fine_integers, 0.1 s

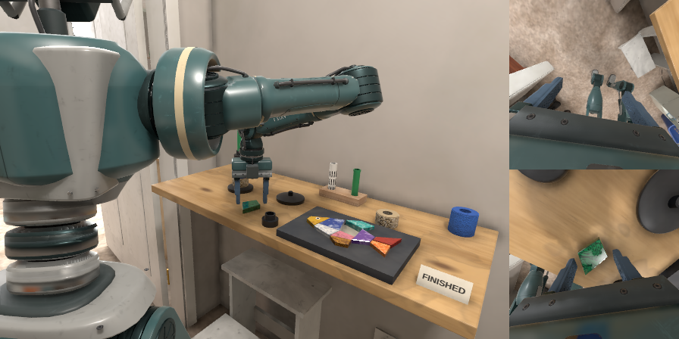R 354 -279 31, 0 0 -100, 15 -99 0, 67. L 340 220 172, 0 0 -100, 4 -100 0, 110. Base. Camera -443 -354 357, 96 8 -28, 9 -100 1
35415,-27863,3067,31301,2425,47,6693,33977,22003,17223,-31363,-650,6,11000,0,0,0

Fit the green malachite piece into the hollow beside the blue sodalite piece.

35414,-27863,2367,31305,2434,57,6693,33978,21999,17224,-31361,-649,4,11000,1,2,2
